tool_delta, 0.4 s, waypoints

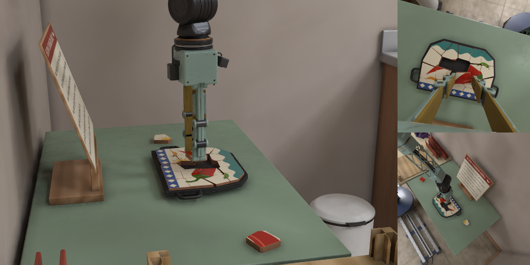R -14 461 1339, 0 100 -2, 28 -2 -96, 54. Base. Camera 539, 0 30 95, 100 1 0

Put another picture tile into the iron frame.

R534439511503500532496 B500500500
